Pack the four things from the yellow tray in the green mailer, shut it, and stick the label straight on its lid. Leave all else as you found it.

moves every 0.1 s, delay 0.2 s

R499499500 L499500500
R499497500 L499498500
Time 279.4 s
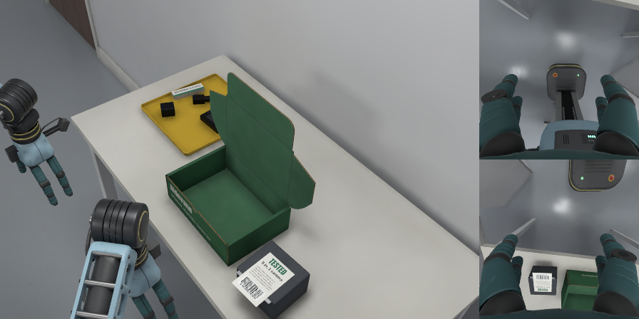C546 R459699360500600500429500570112t519434631i519566631m481566631r481434631e442676293 L394706437500600500571500430112t519566631i519434631m481434631r481566631e320665452

R499492500e500492501 L499492500e501493500
R498484500e500484500 L498484500e500485500
R498476500e500477500 L498476500e500477500
R498469499e500472502 L498469500e501473499
R499468499e500471502 L499468500e501472499
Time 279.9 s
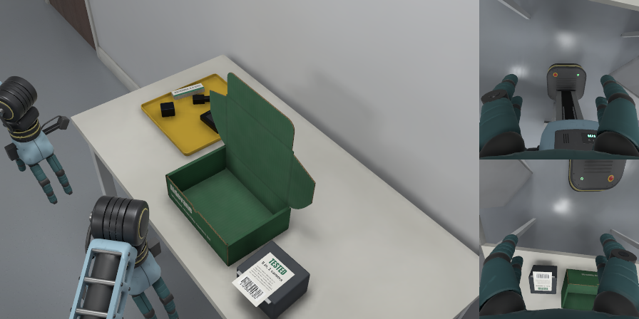C546 R459698360500600500429500570112t519434631i519566631m481566631r481434631e442674293 L394704437500600500571500430112t519566631i519434631m481434631r481566631e320663452

R499468500e500471502 L499468500e501472499
R499471500e500472501 L499472500e501473500
R499473500e500473501 L499473500e501474500
R498474500e500474500 L499474499e501475501
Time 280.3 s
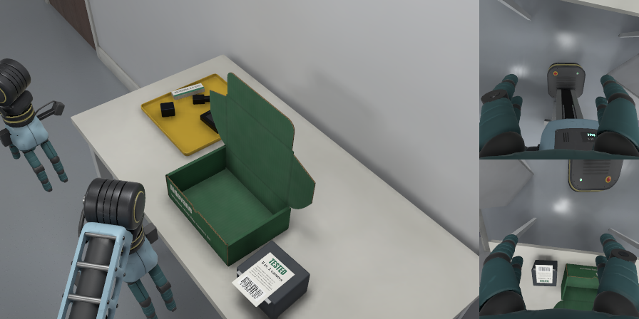C546 R459687360500600500429500570112t519434631i519566631m481566631r481434631e442664293 L394693437500600500571500430112t519566631i519434631m481434631r481566631e320654452

R498474500e500473501 L499474499e501474500
R498473500e500473501 L498474500e500474501
R499473500e500473501 L498473500e500473500
R499474500e501474500 L498474500e500474501
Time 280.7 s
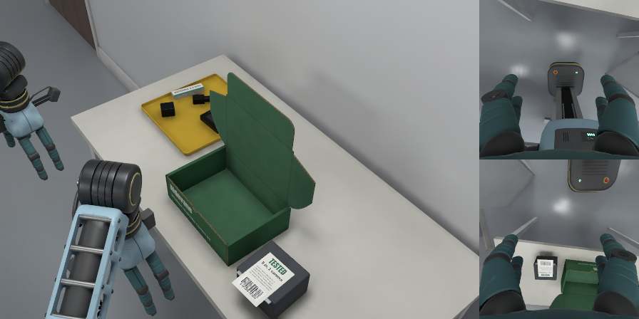C546 R459678360500600500429500570112t519434631i519566631m481566631r481434631e442655293 L394684437500600500571500430112t519566631i519434631m481434631r481566631e321645452

R499478500e501475499 L499478500e500474502
R499485500e501482499 L499485500e500481502
L499493500
hold
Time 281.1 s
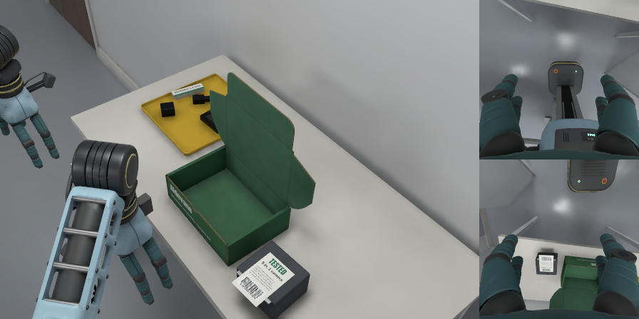C546 R459669360500600500429500570112t519434631i519566631m481566631r481434631e442646293 L394675437500600500571500430112t519566631i519434631m481434631r481566631e320636452

hold
hold
R499502498503495500500t500506500i500494500m500494500r500506500 L495501508500495500500
R501507496506490500500t500512500i500488500m500488500r500512500e509520492 L492504517500488500500
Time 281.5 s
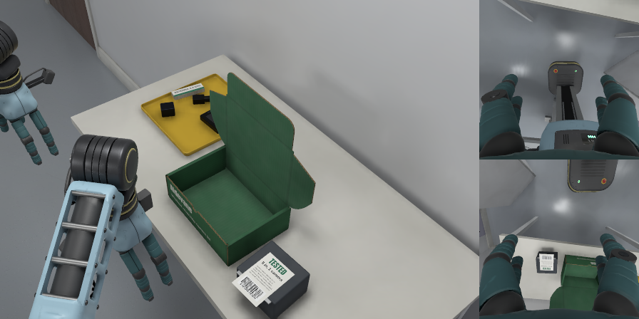C546 R459668360500600500429500570112t519434631i519566631m481566631r481434631e442644293 L394674437500600500571500430112t519566631i519434631m481434631r481566631e320633452

R504514494510483500500t500511500i500489500m500489500r500511500e514534487 L488507530500480500500
R507519493512478500500t500511500i500489500m500489500r500511500e515544483 L486510539500474500500
R508523492515475499500t500511500i500489500m500489500r500511500e511548481 L484513546500469500500
R509525491516473499500t500511500i500489500m500489500r500511500e506548480 L482515549501467500500
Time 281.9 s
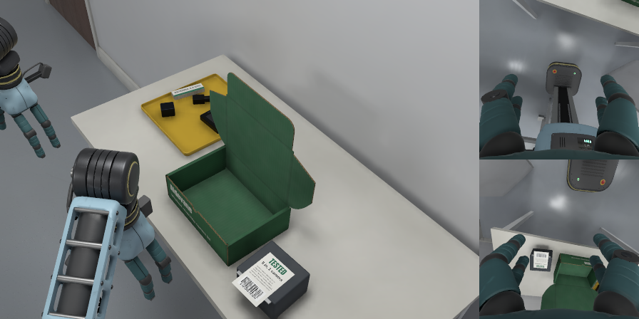C546 R460671359499600507420495560093t519446631i519555632m481555632r481445632e444649290 L392676443500600500581500441112t519566631i519434631m481434631r481566631e318634453

R509526491516472499500t500511500i500490500m500490500r500510500e500546478 L481516550501466500500
R509526490516471500500t500511500i500490500m500490500r500510500 L481516550501466500500
R509527491516471500500t500511500i500489500m500489500r500511500 L481517551501465500500
R509528491516471500500t500512499i500489499m500489499r500511499 L481518551501465500500
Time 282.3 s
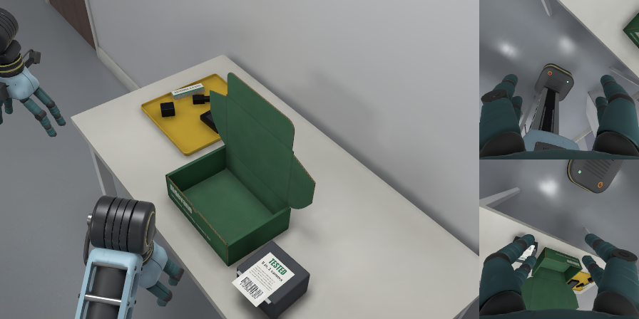C546 R463678357495597522407487535070t519458631i519544632m481544632r481456632e447666283 L387680457500600500596500471112t519566631i519434631m481434631r481566631e311637457

R510529491517471499500t500512499i500489499m500489499r500511499 L481520551501465500500
R510530491517471499500t500505500i500488500m500488500r500512500 L481521551501466500500
R510531491517471499500t500504500i500495500m500495500r500505500 L481522551501466500500
R510533492516471500500i500495500m500495500r500505500 L482522551501466500500e496517511
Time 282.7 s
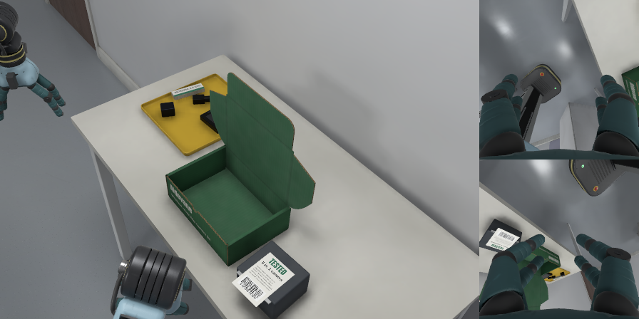C546 R467689354483590539401484494040t519474631i519530631m481530631r481470631e445678277 L380687477500600500599500516112t519566631i519434631m481434631r481566631e306641460

R510533492516471500500t500504499i500496499m500496499r500504499 L482523550501466500500e498521513
R509534492516472499500t500508498i500489497m500489497r500511497 L483522547500468500500e500521512
R509534492516472499500t500502500i500496499m500496499r500504499 L485519540500473500500
R509532492515474499500t500498501i500501501m500501501r500499501 L488514530501480500500
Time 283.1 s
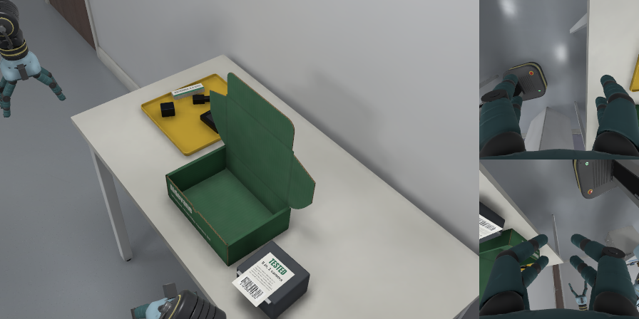C546 R470700352467582547410488459029t519478630i519523631m481523631r481477631e442685274 L374695493500600500585500553112t519566631i519434631m481434631r481566631e304647464

R508527493513478499500 L493508518501488500500
R506520495510483499500
R503512497506490499500 L498501502
Ri500501500m500501500r500499500
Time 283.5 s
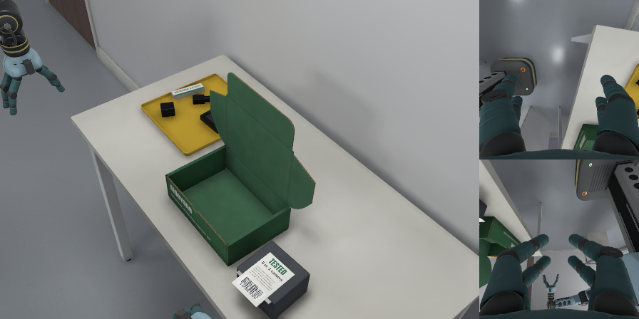C546 R473710350453573549425497434028t519478631i519522631m481522631r481478631e441686274 L370700503500600500571500571112t519566631i519434631m481434631r481566631e304651466

hold
hold
hold
hold
hold
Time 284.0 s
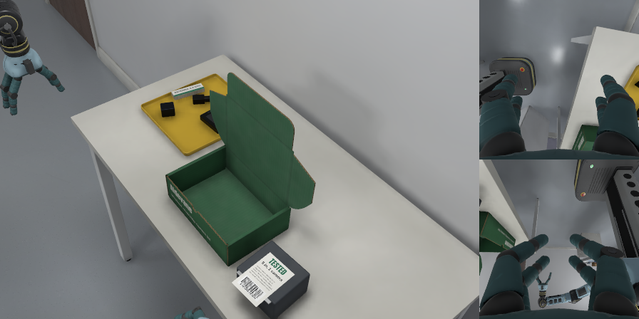C546 R474712349451572549430500429029t519477631i519523631m481523631r481477631e442686275 L370700503500600500570500571112t519566631i519434631m481434631r481566631e303651466

R498498500
hold
hold
R498499499
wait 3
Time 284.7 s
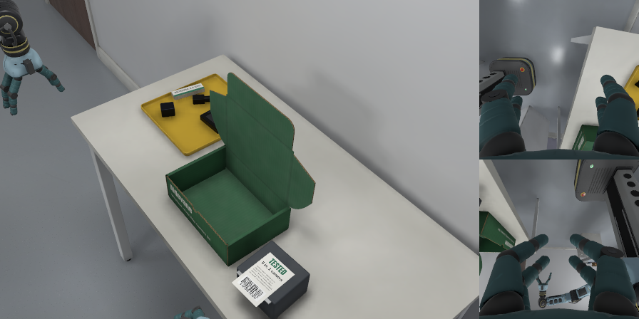C546 R473712349451572549430500429029t519477631i519523631m481523631r481477631e442686274 L370700503500600500570500571112t519566631i519434631m481434631r481566631e303651466

B502500500
B507500498
B516500496
L500500501 B525500494
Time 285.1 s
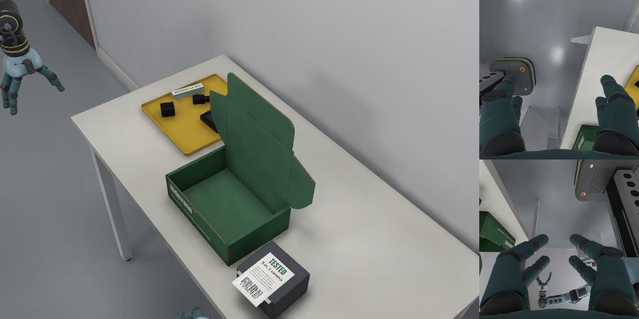C546 R473712349451572549430500429029t519477631i519523631m481523631r481477631e442686275 L371699504500600500570500571112t519566631i519434631m481434631r481566631e304651466

B533500492
B540500490
B546500488
B551500487
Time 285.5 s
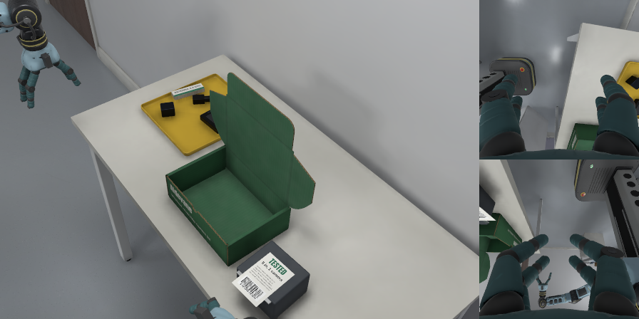C546 R481712355452572550428500430029t519477631i519523631m481523631r481477631e448686280 L382700511500600500572500570112t519566631i519434631m481434631r481566631e312651473

B555499487
B558499486
B560499485
B561500485
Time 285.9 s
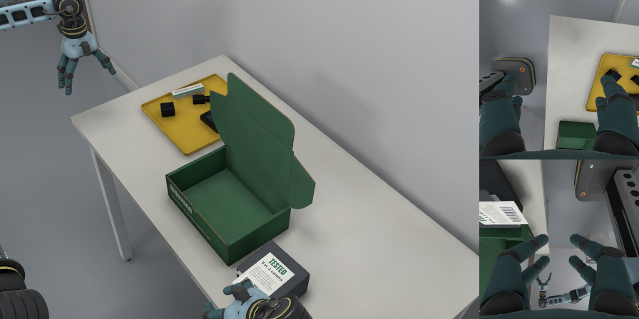C546 R497712365454572552426500433029t519477631i519523631m481523631r481477631e460686291 L403700525500600500574500567112t519566631i519434631m481434631r481566631e332651489

B560500485
B558500486
B554500487
B550500488
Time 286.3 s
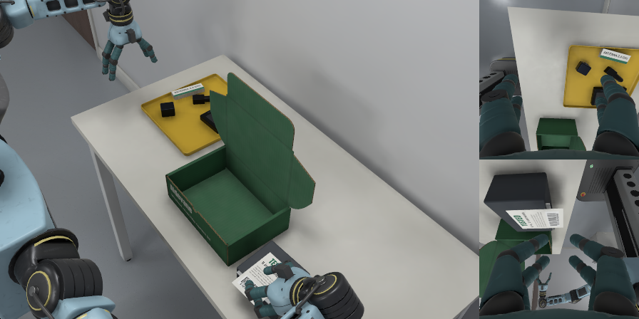C546 R516712376456572554423500437029t519477631i519523631m481523631r481477631e475686303 L430700540500600500577500563112t519566631i519434631m481434631r481566631e356651507

B544499489
B538499490
B531500492
B523501494
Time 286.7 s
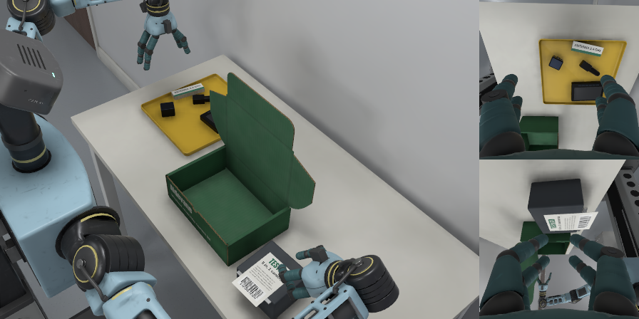C546 R532712384458572555420500439029t519477631i519523631m481523631r481477631e489686313 L451700551500600500579500561112t519566631i519434631m481434631r481566631e377651521

B514500497
hold
hold
hold
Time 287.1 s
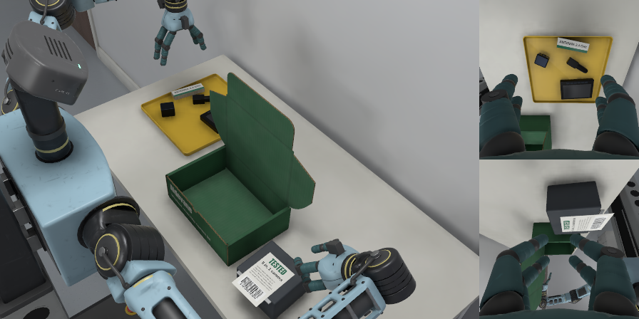C546 R538712388459572556420500441029t519477631i519523631m481523631r481477631e495686318 L460700556500600500580500560112t519566631i519434631m481434631r481566631e387651528

hold
hold
hold
hold
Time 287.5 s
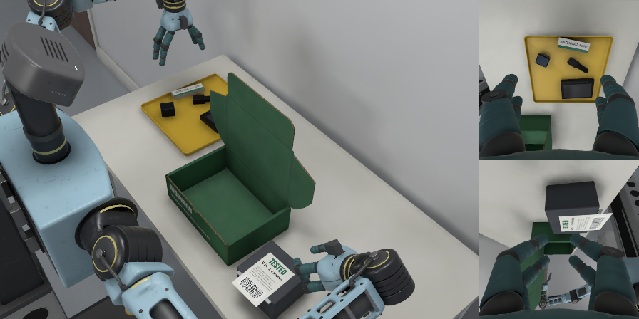C546 R538712387459572556420500440029t519477631i519523631m481523631r481477631e495686318 L459699555500600500580500560112t519566631i519434631m481434631r481566631e387651528

hold
L500502500500506500500t500494500i500506500m500506500r500494500
L503506502500513500500t500488500i500512500m500512500r500488500
L505510503500522500500t500488500i500512500m500512500r500488500
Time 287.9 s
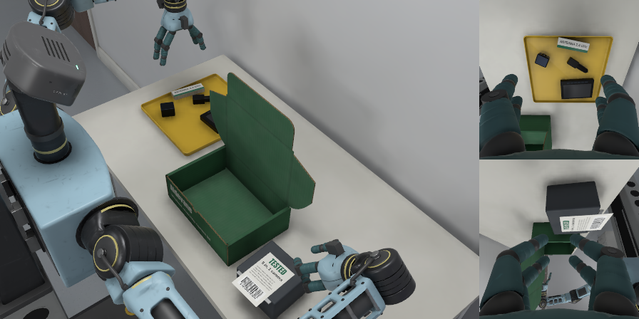C546 R538712387459572556420500440029t519477631i519523631m481523631r481477631e496686318 L459699555500600500580500559112t519566631i519434631m481434631r481566631e387651528

L507513503500529500500t500489500i500511500m500511500r500489500
L508515503500533500500t500489500i500511500m500511500r500489500
L509515504500535499500t500489500i500511500m500511500r500489500
L509516504500536499500t500489500i500511500m500511500r500489500
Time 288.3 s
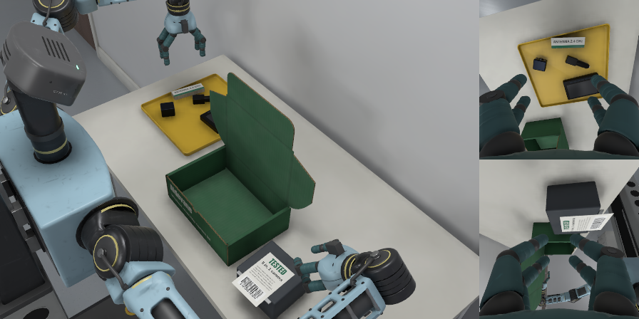C546 R538712387459572556420500440029t519477631i519523631m481523631r481477631e496686318 L461703556500600500593500537087t519551631i519448631m481448631r481552631e389653529

L509516504500537499500t500489500i500511500m500511500r500489500
L509516504500537500500t500489500i500511500m500511500r500489500
L509516504500537500500t500489500i500511500m500511500r500489500
L509516505500536500500t500495500i500510500m500510500r500490500e512507499
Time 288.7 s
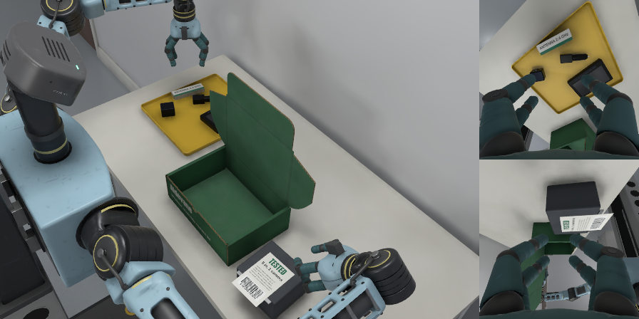C546 R538712387459572556420500441029t519477631i519523631m481523631r481477631e496686318 L465708557500600500600500495059t519537631i519461632m481461632r481539631e393656530

L508516505500536499500t500496500i500505500m500505500r500495500e512506500
L508516504500536499500i500502499m500502499r500498499
L509516504500537499500t500493498i500507498m500507498r500493498
L509516504501537499500t500499500i500501500m500501500r500499500
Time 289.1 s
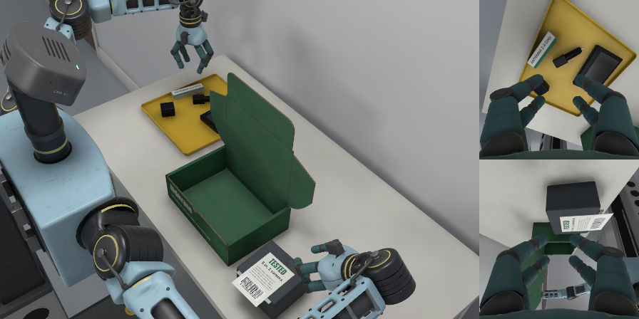C546 R538712387459572556420500441029t519477631i519523631m481523631r481477631e495686318 L468714559500600499589500455042t519529631i519470632m481470632r481530632e397659530

L509516505501537499500i500501500m500501500r500499500
L509516504500537499500
L509516504500536500500t500501500
L509516504500536500500
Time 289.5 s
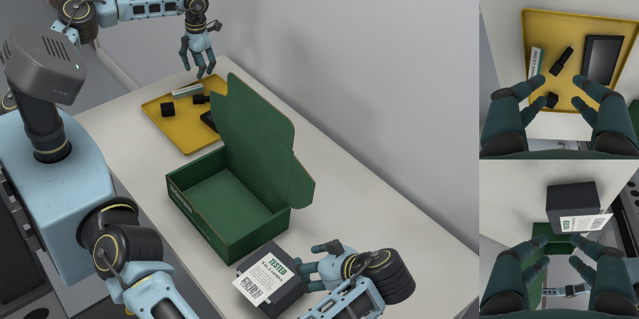C546 R538712387459572556420500441029t519477631i519523631m481523631r481477631e495686318 L471719560500600500566500425037t519526631i519473631m481473631r481527631e401662530

L508515504500534500500
L506513503500529499500
L505509502500522499500
L503505501501514499500
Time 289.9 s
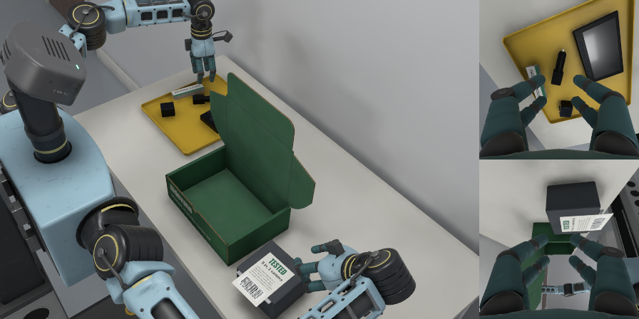C546 R538712387459572556420500441029t519477631i519523631m481523631r481477631e495686318 L475725562499600499525499403038t519527631i519473631m481473631r481527631e405666530

hold
hold
L498500500500500500500
hold
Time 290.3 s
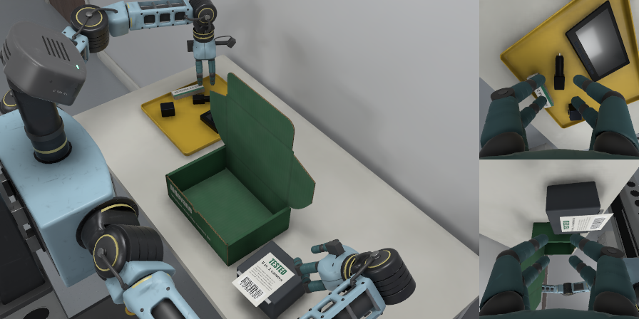C546 R538712387459572556420500440029t519477631i519523631m481523631r481477631e495686318 L476727562500600500509500400038t519527631i519473631m481473631r481527631e407667529

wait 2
L498509500
L498519499
L497531499
L496537499500499500500
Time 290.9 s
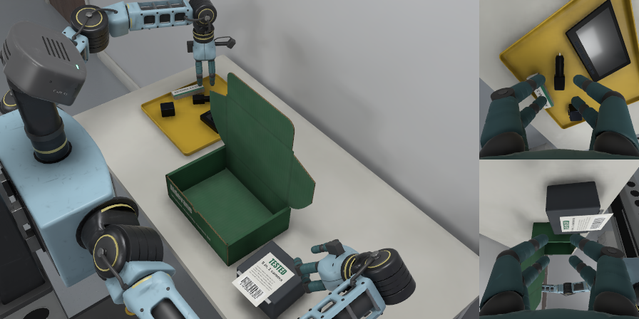C546 R538712387459572556420500440029t519477631i519523631m481523631r481477631e495686318 L476728563500600500509500400038t519527631i519473631m481473631r481527631e407668529

L496538498
L497535499e503512500
L498529499
L499523499
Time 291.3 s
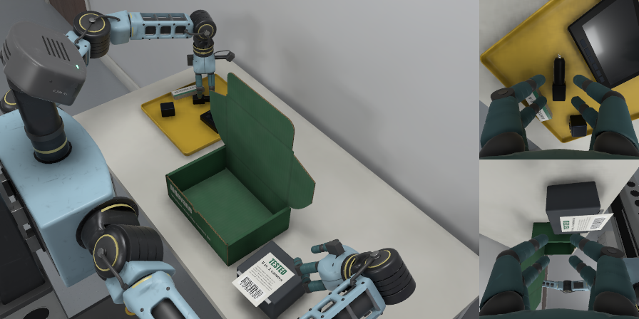C546 R538712387459572556420500440029t519477631i519523631m481523631r481477631e495686318 L475740562500600500510500401038t519527631i519473631m481473631r481527631e407672530

L499515500
L499507500
hold
hold
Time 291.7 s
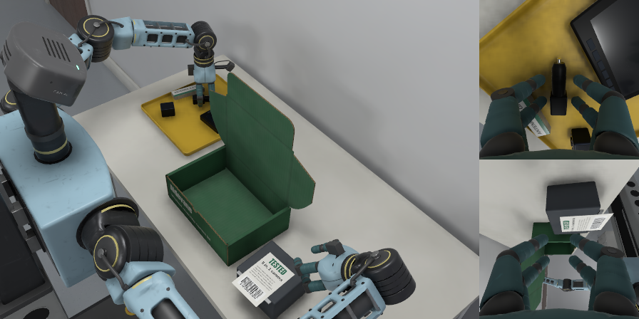C546 R538712387459572556420500441029t519477631i519523631m481523631r481477631e495686318 L475748562500600500510500401038t519527631i519473631m481473631r481527631e408675530

hold
Lt500495500i500505500m500505500r500496500
hold
Lt500495500r500496500
Lt500495500i500504500m500504500r500496500
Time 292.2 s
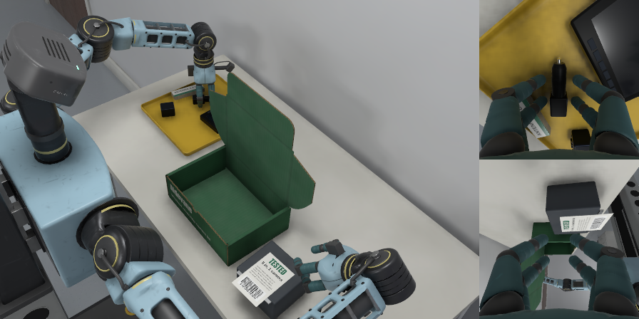C546 R538712387459572556420500440029t519477631i519523631m481523631r481477631e495686318 L475748562500600500510500401033t519525631i519475631m481475631r481525631e408675530

Lt500495500i500504500m500504500r500496500
Lt500495500i500504500m500504500r500496500
Lt500495500i500504500m500504500r500496500
Lt500495500i500504500m500499500r500501500
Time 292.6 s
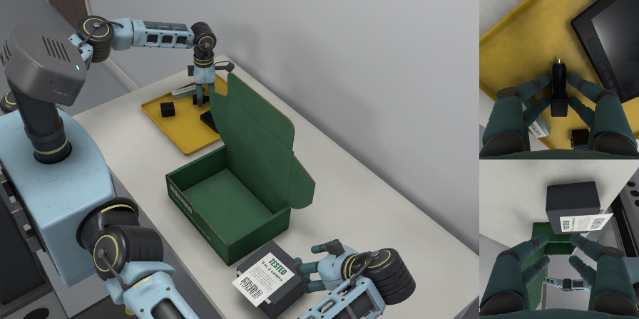C546 R538712387459572556420500440029t519477631i519523631m481523631r481477631e495686318 L475748562500600500510500401022t519518631i519480631m481480631r481521631e408675530

Lt500497500i500504500m500499500r500501500
Lt500497499i500504499m500506499r500495499
Lt500493497i500512496m500513496r500487496
Lt500488494i500519492m500520493r500480493
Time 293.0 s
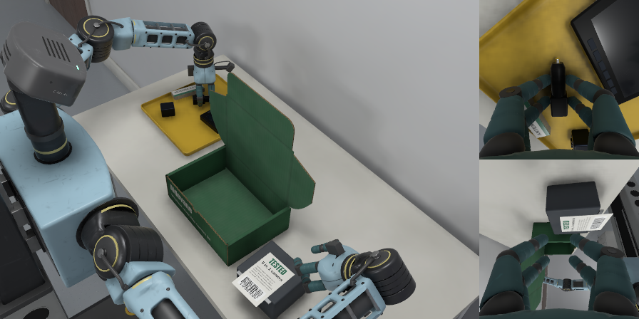C546 R538712387459572556420500440029t519477631i519523631m481523631r481477631e495686318 L475748562500600500510500401017t519515632i519482631m481479631r481521631e408675530

L499494500t500487494i500519491m500519492r500481492
L499483500t500488495m500519492
L498467498r500482493
L496451495
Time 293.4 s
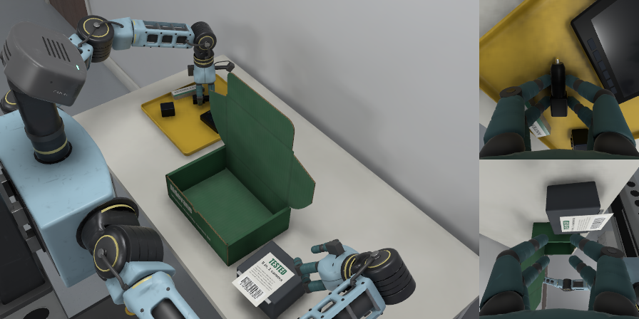C546 R538712387459572556420500440029t519477631i519523631m481523631r481477631e495686318 L475747562500600500510500401014t519514630i519483631m481482631r481518631e408675530

L491445485500498500500
L484450470500496500500
L476462456500493500500
L470475446499492500500e459481504
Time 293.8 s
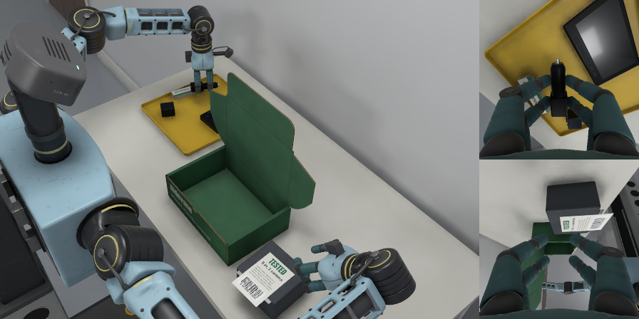C546 R538712387459572556420500440029t519477631i519523631m481523631r481477631e495686318 L474732559500600500511500401014t519514630i519483630m481482631r481518631e404669531

L467484440499491500500
L466490438499491501500
L467491437499491501500
L468492436499491501500
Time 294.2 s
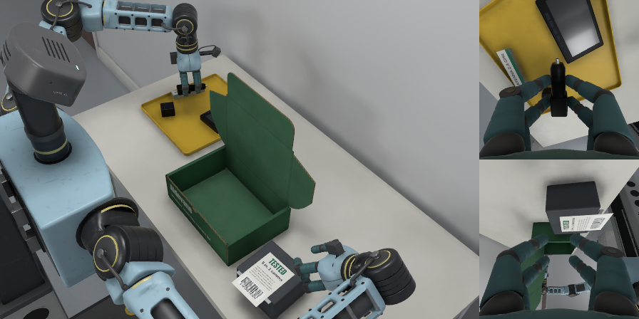C546 R538712387459572556420500440029t519477631i519523631m481523631r481477631e496686318 L466724544501600501519501402014t519514630i519483630m481482631r481518631e390662532

L471493435498491501500e481493498
L475495433498491501500
L481497432498491501500
L490499430499490500500
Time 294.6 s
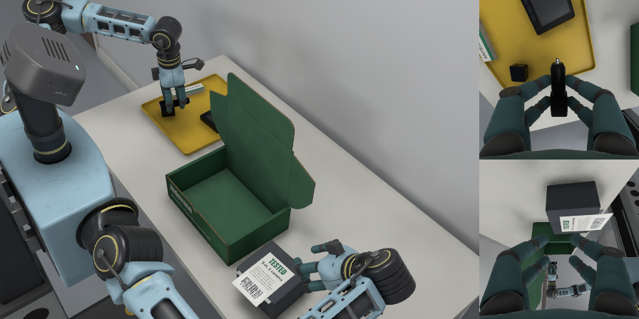C546 R538712387459572556420500440029t519477631i519523631m481523631r481477631e496686318 L455721520501600501530501405014t519514630i519483630m481482631r481518631e380661532

L501500431499490500500
L512501432499491500500
L523501434499491501500e556477483
L531501437498491501500e563478476
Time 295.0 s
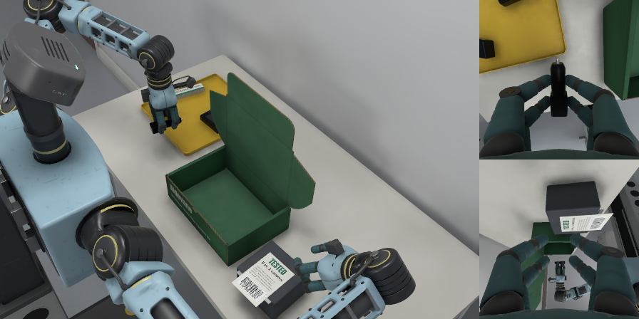C546 R538712387459572556420500440029t519477631i519523631m481523631r481477631e496686318 L453720498501600501540501409014t519514630i519483630m481482631r481518631e383656531

L538501441498491500500
L543502444499491499500
L545503446499491499500
L546503448499491499500
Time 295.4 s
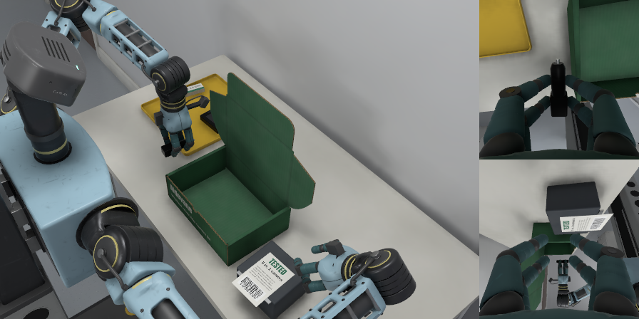C546 R538712387459572556420500440029t519477631i519523631m481523631r481477631e496686318 L465721477499600501549501413014t519514630i519483630m481482631r481518631e403649524

L541502454499492499500
L534502462499493499500e537502467
L523501474e524501476
hold
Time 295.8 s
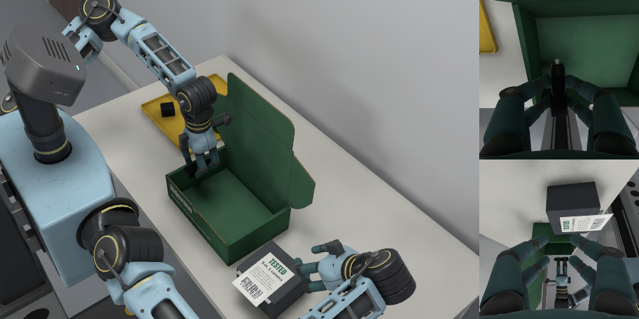C546 R538712387459572556420500441029t519477631i519523631m481523631r481477631e496686318 L480721461499600501558501418014t519514630i519484630m481482631r481518631e423648512

L504500494499499499500
hold
hold
hold
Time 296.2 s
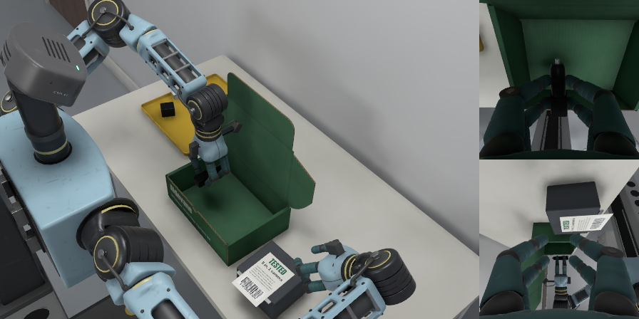C546 R538712387459572556420500440029t519477631i519523631m481523631r481477631e496686318 L484722456499600500560500420014t519514630i519483630m481482631r481518631e429648506

L499509500
L499520500
L498535501
L498545501
L498549501
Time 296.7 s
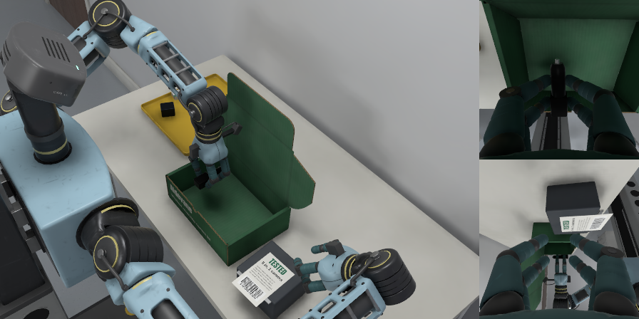C546 R538712387459572556420500440029t519477631i519523631m481523631r481477631e496686318 L484724456500600500560500420014t519514630i519483630m481482631r481518631e429649506

L498548500500500499500
L498540500
L499531500
L499518500
